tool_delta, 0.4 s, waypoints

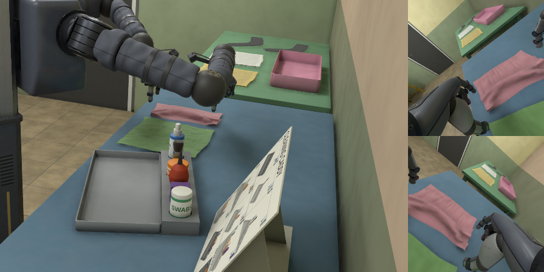R 96 587 1767, -3 100 1, 18 0 98, 48, tips 15 3 124, 15 90 125, 6 43 74, -10 40 66, -21 40 59. L -119 587 1808, 3 100 -1, -19 0 -98, 48, tips 15 -3 124, 15 -90 125, 6 -43 74, -10 -40 66, -21 -39 59. Base. Camera 669, 3 37 93, 100 -9 0

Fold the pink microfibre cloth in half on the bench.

R528508401489500506500t500500500i500500500m500500500r500501500l500500500 L500500500500500500499t500500500i500500500m500500500r500500500l500500500 B500500500
